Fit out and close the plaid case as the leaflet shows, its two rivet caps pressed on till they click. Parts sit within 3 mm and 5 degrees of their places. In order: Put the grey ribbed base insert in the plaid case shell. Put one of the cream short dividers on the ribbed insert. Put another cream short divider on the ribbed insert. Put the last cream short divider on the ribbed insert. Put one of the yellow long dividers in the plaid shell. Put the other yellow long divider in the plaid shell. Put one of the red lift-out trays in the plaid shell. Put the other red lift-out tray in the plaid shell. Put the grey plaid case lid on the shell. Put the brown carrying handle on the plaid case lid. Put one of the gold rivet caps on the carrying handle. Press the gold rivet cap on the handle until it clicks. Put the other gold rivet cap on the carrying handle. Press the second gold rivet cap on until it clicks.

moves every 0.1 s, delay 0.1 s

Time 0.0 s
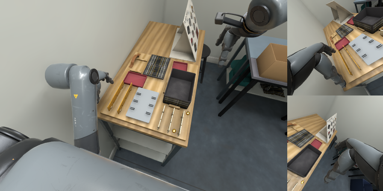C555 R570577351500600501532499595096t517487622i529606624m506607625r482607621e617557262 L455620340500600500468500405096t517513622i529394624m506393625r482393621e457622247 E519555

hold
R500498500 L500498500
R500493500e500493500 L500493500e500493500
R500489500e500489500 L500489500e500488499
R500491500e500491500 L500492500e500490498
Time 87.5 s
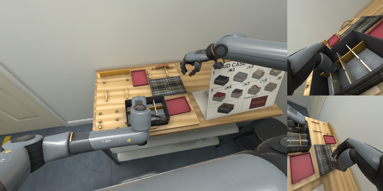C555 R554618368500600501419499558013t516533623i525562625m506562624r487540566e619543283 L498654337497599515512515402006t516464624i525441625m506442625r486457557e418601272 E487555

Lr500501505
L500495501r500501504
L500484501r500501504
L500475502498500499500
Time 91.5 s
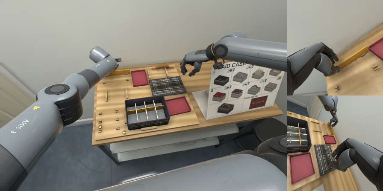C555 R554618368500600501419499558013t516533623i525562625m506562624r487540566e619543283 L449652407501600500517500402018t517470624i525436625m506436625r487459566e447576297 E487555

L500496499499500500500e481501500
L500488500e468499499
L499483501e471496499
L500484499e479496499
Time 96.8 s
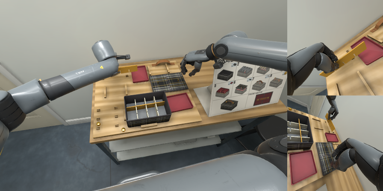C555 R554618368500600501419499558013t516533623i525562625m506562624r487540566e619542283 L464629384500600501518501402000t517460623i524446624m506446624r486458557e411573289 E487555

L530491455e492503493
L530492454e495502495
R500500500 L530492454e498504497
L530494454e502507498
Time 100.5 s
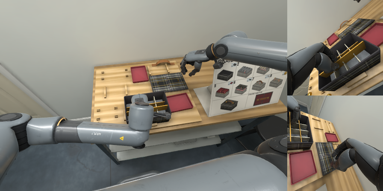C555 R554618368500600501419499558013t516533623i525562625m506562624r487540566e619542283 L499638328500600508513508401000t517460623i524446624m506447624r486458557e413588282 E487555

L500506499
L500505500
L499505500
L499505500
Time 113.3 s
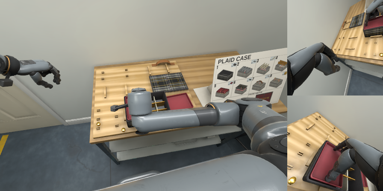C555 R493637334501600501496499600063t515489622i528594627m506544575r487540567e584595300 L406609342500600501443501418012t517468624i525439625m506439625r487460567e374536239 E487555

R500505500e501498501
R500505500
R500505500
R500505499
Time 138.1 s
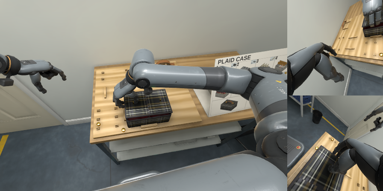C555 R484628331517599504403517485042t517516624i526574624m506574624r486543556e585576313 L406609342500600500443500418049t517498624i528410624m506456575r487460567e374538240 E487555

R500501500501500499500
R500503499503499498500
R499504498504499497500
R499505498503499498500
R499505499
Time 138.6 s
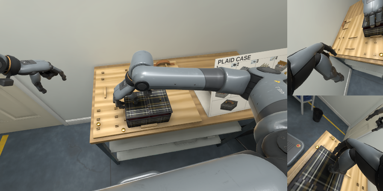C555 R484629331518598507403519485042t517516624i526574624m506574624r486543556e585576313 L406609342500600500443500418049t517498624i528410624m506456575r487460567e374538240 E487555

R500505500
R501505500t500512498i500495500
R500505500
R500505500
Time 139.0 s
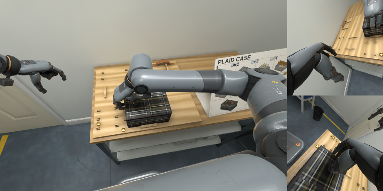C555 R483631331519598509403520485042t517516624i526574624m506574624r486543556e584577313 L406609342500600500443500418049t517498624i528410624m506456575r487460567e374538240 E487555

R500505500
R500506500
R500505500
hold
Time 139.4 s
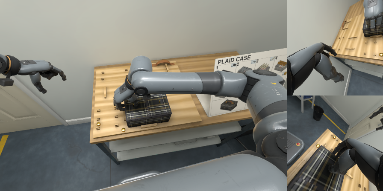C555 R483634331519598509403520485042t517516624i526574625m506574624r486543556e584578312 L406609342500600500443500418049t517498624i528410624m506456575r487460567e374538240 E487555

hold
R500500500
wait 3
R500500500
hold
hold
R500500500
R500500500500500500500t500509499i500497499m500496499
Rt500503500i500499500m500499500
Rt500499500i500501500m500501500
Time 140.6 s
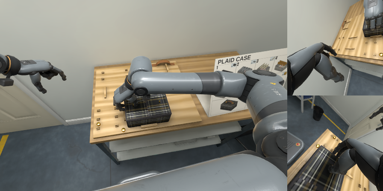C555 R483634331519598508403520485043t517515624i526575625m506574624r486543556e584578312 L406609342500600500443500418049t517498624i528410624m506456575r487460567e374538240 E487555

Rt500499500i500501500m500501500
Rt500498500i500502500m500502500
Rt500498500i500503500m500503500
Rt500497500m500503500
Rt500499500i500504500r500499503
Rt500501500i500502500m500502500r500498506
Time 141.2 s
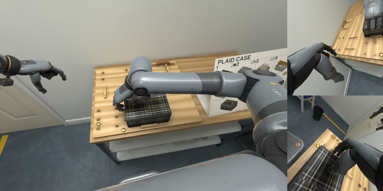C555 R483634331519598508403520485050t517512624i526578625m506578624r486543556e584578312 L406609342500600500443500418049t517498624i528410624m506456575r487460567e374538240 E487555

Rt500502500m500501500r500497507
Rr500499506
Rr500500504
Rr500500503
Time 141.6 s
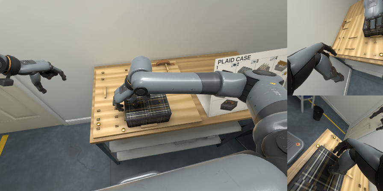C555 R483634331519598509403520485050t517513624i527580625m506579624r487540564e584578312 L406609342500600500443500418049t517498624i528410624m506456575r487460567e374538240 E487555

hold
R501498500
R501496500
hold
R500498500
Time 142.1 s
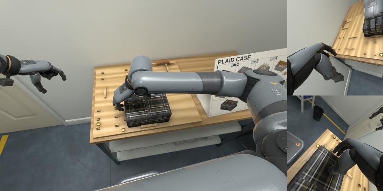C555 R483633331519598509403520485050t517513624i527580625m506579624r487540567e584578312 L406609342500600500443500418049t517498624i528410624m506456575r487460567e374538240 E487555

hold
hold
hold
Rt500498500i500504501m500496498
Rt500490501i501512502m500480488
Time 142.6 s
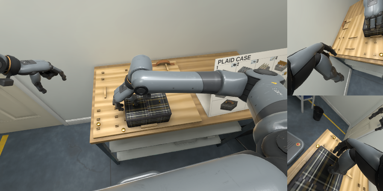C555 R483632331519598509403520485050t517513624i527580625m506579624r487540567e584577313 L406609342500600500443500418049t517498624i528410624m506456575r487460567e374538240 E487555

Rt500480500i502517501m500468470
Rt500478498i502520498m500472462
Rt500484497m500486469
Rm500496481
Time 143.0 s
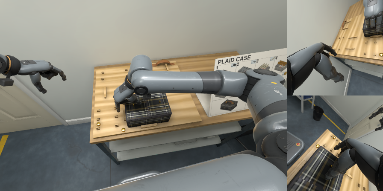C555 R483632331519598509403520485065t517492623i529601625m506545589r487540567e584577313 L406609342500600500443500418049t517498624i528410624m506456575r487460567e374538240 E487555

hold
Rm500500496
R501499501500501500500t501502501i500498501m500500498
R505495508500504500500t500508502i499492501
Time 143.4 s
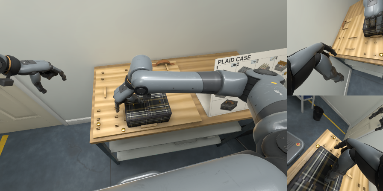C555 R483632331519598508403520485070t517487622i529603624m506544576r487540567e584577313 L406609342500600500443500418049t517498624i528410624m506456575r487460567e374538240 E487555

R509491516500507501500t500511502i499489501
R512491521500512501500t500513501i499489498
R514494525499515502500i499491494
R515497527499517502500i499490488
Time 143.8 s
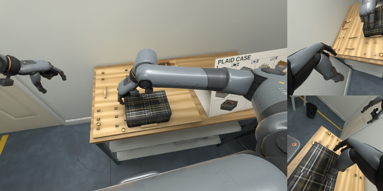C555 R488629338519598506402519499049t517501625i527589624m506544575r487540567e587576312 L406609342500600500443500418049t517498624i528410624m506456575r487460567e374538240 E487555

R516498529500518502500t500503495i500489486
R516500530501517502500t500508490i499490490
R517500531501517502500t500511484i499492495
R518501532500518502500t500510488i500498499
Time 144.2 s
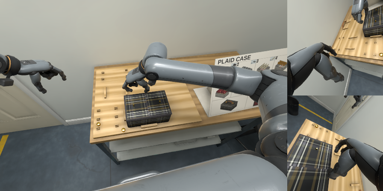C555 R494628351516599501404515525033t517509617i527575610m506544575r487540567e591575309 L406609342500600500443500418049t517498624i528410624m506456575r487460567e374538240 E487555

R518501533501518502500t500509493i500497500
R518502533501517502500t500500501i500496499
R519502533501517502500t500507499i499489496m500500497r500500498
R519503533501518501500t500503499i500499500m500500501r500500501
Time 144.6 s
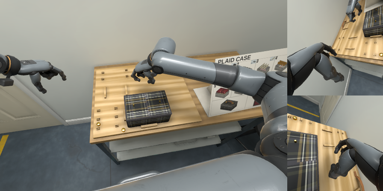C555 R502629366512599497414512550023t517517609i526570608m506544575r487540566e593575308 L406609342500600500443500418049t517498624i528410624m506456575r487460567e374538240 E487555

R518503533501518501500t501507497i500497499m500500499r500500499
R518503533502517502500t500500499i501505502m500500501r500500501
R519504533502517502500
R519504533502518501500m500500501
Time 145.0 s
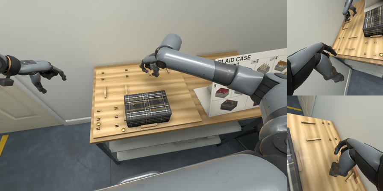C555 R511630381509600495430509571017t518523607i526568608m506544574r487540566e593576308 L406609342500600500443500418049t517498624i528410624m506456575r487460567e374538240 E487555

R518504534502518501500
R518504533502517501500
R518505532502517501500
R518506532503518501500e489502506
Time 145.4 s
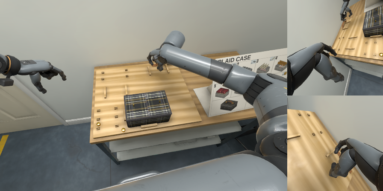C555 R518632394506600495449507586019t517521607i526571609m506544575r487540567e589578309 L406609342500600500443500418049t517498624i528410624m506456575r487460567e374538240 E487555

R517506531503518501500
R517506530503517501500
R516507530502517501500
R515507529502517500500
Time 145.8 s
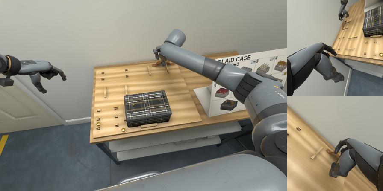C555 R527635409502600497477503597019t517521607i526571609m506544575r487540567e584580312 L406609342500600500443500418049t517498624i528410624m506456575r487460567e374538240 E487555

R514508527503517500500
R513509524503516500500
R512510522502514500500
R509511517502510500500
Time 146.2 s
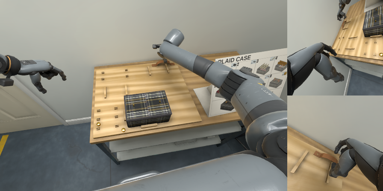C555 R533639421501600499502501600019t517521607i526571609m506544575r487540567e574581315 L406609342500600500443500418049t517498624i528410624m506456575r487460567e374538240 E487555

R506511511502506500500
R503506506501503499500
hold
hold
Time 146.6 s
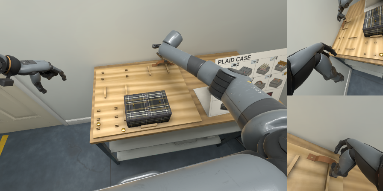C555 R535643425502600501511499599019t517521607i526571609m506544575r487540567e566581317 L406609342500600500443500418049t517498624i528410624m506456575r487460567e374538239 E487555

R500500499
R500501499
R499508500
R498515500
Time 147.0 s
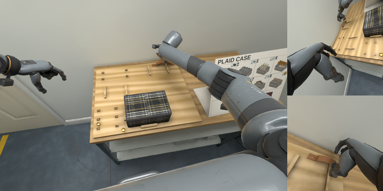C555 R535643425502600501511499599019t517521607i526571609m506544575r487540567e566581317 L406609342500600500443500418049t517498624i528410624m506456575r487460567e374538240 E487555

R498516500
R499514500
R499508500
hold
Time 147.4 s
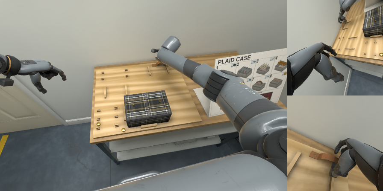C555 R534650425502600501511499599019t517521607i526571609m506544575r487540567e562583317 L406609342500600500443500418049t517498624i528410624m506456575r487460567e374538240 E487555

R501500500
hold
Rt500502500i500497500
Rt500508500i499492500
Rt500511500i499488500
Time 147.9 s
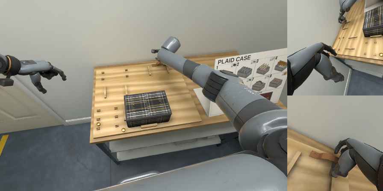C555 R534650425502600501511499599017t517522607i526569609m506544575r487540567e562583317 L406609342500600500443500418049t517498624i528410624m506456575r487460567e374538240 E487555

Rt500510500i499489500
Ri500495500
Rt500496499i500498498
Rt501498498i500496496m500500497r500500498
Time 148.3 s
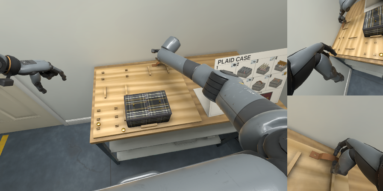C555 R534650426502600501511499599007t517529609i525562611m506544575r487540567e562583317 L406609343500600500443500418049t517498624i528410624m506456575r487460567e374538240 E487555

Rt501499498r500500497
Rt501503499i500496499m500500497r500500497
Rm500500497r500500497
Rm500500497r500500497
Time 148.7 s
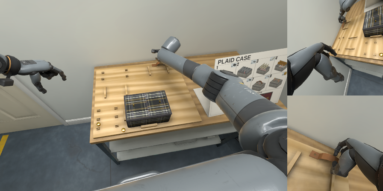C555 R534650425502600501511499599008t517528607i525560609m506544572r487540564e562583317 L406609342500600500443500418049t517498624i528410624m506456575r487460567e374538240 E487555

Rm500500497r500500497
Rm500500497r500500497
R500500500
R500496500m500500497r500501497
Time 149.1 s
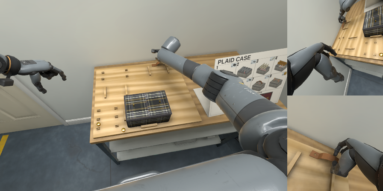C555 R534650425502600501511499599007t518528607i525561609m506544568r487540560e562583317 L406609342500600500443500418049t517498624i528410624m506456575r487460567e374538240 E487555

R500491499
R499486496m500500497
R497484490m500501498r500501499
R493481478e531500492
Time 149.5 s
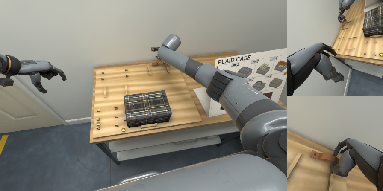C555 R534646424502600501511499599007t518528608i525560609m506544564r487541557e565583317 L406609342500600500443500418049t517498624i528410624m506456575r487460567e374538239 E487555

R489479466500499501500
R487480458
R485480453499499500500
R483481450499499500500
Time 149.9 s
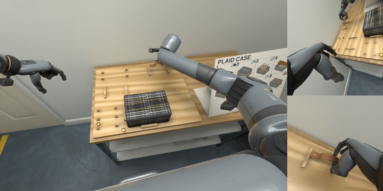C555 R529637409501600502510498600008t518528608i525560609m506545564r487542557e579584311 L406609342500600500443500418049t517498624i528410624m506456575r487460567e374538240 E487555

R483483450499499500500
R483484450499499500500e519500487
R483485450499499500500e516499489
R484486449499499500500
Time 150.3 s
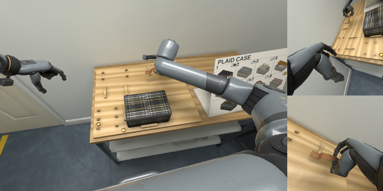C555 R523630389501600502509498600008t518528608i525560609m506545564r487542557e590585304 L406609342500600500443500418049t517498624i528410624m506456575r487460567e374538240 E487555

R484488449499499499500
R483488449499498499500
R482489448
R482490448499499500500e500506495
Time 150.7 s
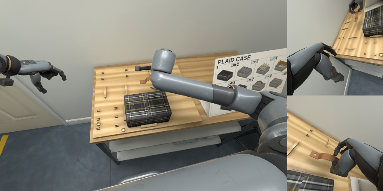C555 R515623364502600502506498600008t518528608i525560609m506545564r487542557e594587299 L406609342500600500443500418049t517498624i528410624m506456575r487460567e374538240 E487555

R483492449499499500500e497507496
R484496452499499500500e494510497
R485499456499499500500e492511497
R489504468
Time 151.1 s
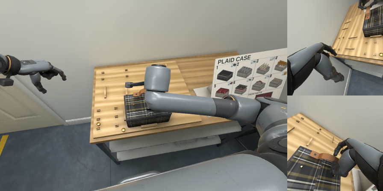C555 R509621345501600502505498600008t518528608i525560609m506545564r487542557e594590297 L406609342500600500443500418049t517498624i528410624m506456575r487460567e374538240 E487555

R493508481
R496506491
hold
hold
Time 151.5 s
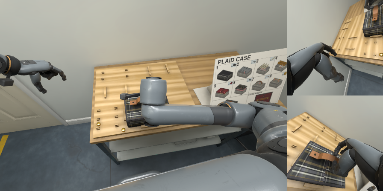C555 R505623335502600502505498600008t518528608i525560609m506545564r487542557e592594296 L406609342500600500443500418049t517498624i528410624m506456575r487460567e374538240 E487555

hold
R500501500500499500500
R501504500500497500500
R502506500500496501500
R501505500
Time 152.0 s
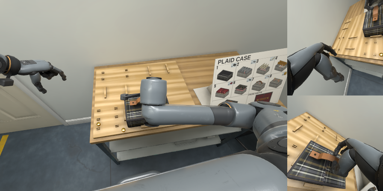C555 R505624335502600501503499600008t518528608i525560609m506545564r487542557e592594295 L406609342500600500443500418049t517498624i528410624m506456575r487460567e374538240 E487555

R500505500t499502499r500501500
R500506500
R500506500
R500506501
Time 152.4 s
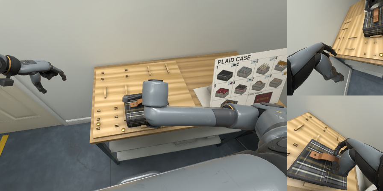C555 R505626335501600501501499600008t517528608i525560609m506545564r486543557e594594294 L406609342500600500443500418049t517498624i528410624m506456575r487460567e374538240 E487555

R500505501t500504498i499493498
R500505500
R500505499
R500505499
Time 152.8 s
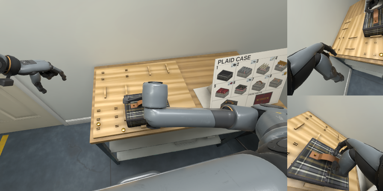C555 R505628335501600501501499600008t517528608i525560610m506545564r486543557e594594293 L406609342500600500443500418049t517498624i528410624m506456575r487460567e374538240 E487555

R500500500
hold
hold
hold
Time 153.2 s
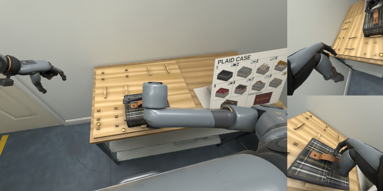C555 R505629335501600502501498600007t516528608i525560610m506545564r486543557e594594293 L406609342500600500443500418049t517498624i528410624m506456575r487460567e374538240 E487555

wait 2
Rt501502499i500496498
Rt500501500i500499500
Rt500499500i500501500
Rt500498500i500502500
